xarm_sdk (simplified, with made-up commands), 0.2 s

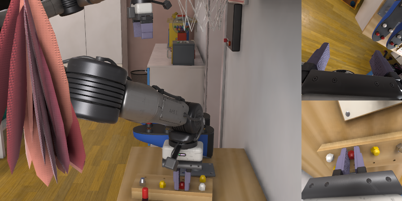R 577 -189 45, 0 0 -100, -95 30 0, 14. L 545 297 362, 5 -4 -100, 13 -99 4, 94. Camera 375 -1044 500, 14 95 -27, 99 -15 -1
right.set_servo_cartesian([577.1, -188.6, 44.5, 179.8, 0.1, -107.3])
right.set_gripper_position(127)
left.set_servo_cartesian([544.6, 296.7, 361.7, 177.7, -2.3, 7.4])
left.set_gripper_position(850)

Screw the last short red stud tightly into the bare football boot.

right.set_servo_cartesian([577.1, -188.6, 63.5, 179.8, 0.1, -107.3])
right.set_gripper_position(3)
left.set_servo_cartesian([544.5, 296.8, 361.7, 177.7, -2.3, 7.4])
